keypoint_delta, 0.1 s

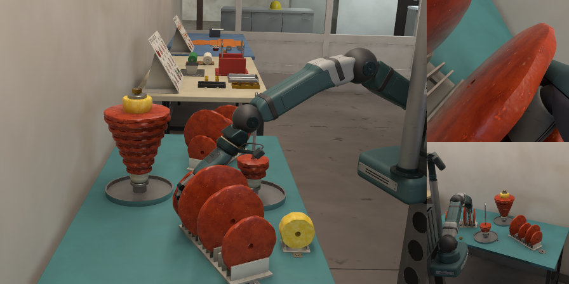R -3 562 1210, -1 100 6, -90 2 -44, 96, tips 15 -26 115, 21 120 115, 4 121 116. Base. Camera 665, 1 31 95, 100 -2 0

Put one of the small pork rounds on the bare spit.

R500515500500500500500501500t500504502i500497502m500499501
